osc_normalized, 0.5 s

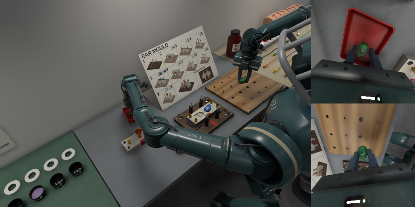R 368 -160 108, 0 0 -100, -95 -30 0, 26. L 635 305 7, 14 0 -99, -99 5 -14, 36. Base. Camera -76 621 751, 63 -39 -67, -60 -79 -10

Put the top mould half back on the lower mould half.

[0.042, 0.351, 0.000, 0.000, 0.000, -0.014, 0.97, -0.096, 0.039, 0.331, -0.003, 0.029, 0.007, 0.34, 0.000, 0.000, 0.000]
